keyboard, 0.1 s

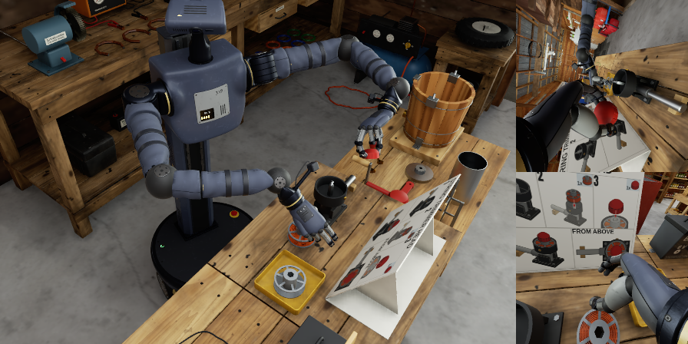R 224 1027 874, 44 87 23, 46 0 -89, 56, tips 15 12 124, 24 82 126, 6 83 126, -10 40 66, -22 39 59. L 380 920 1111, 7 82 -57, 89 21 41, 44, tips 15 -16 124, 23 -75 125, 6 -75 125, -10 -43 56, -22 -42 51. Base. Camera 1971, 2 67 74, 100 -3 0

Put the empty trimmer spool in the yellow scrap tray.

R> a12 f3 w11 L> x15
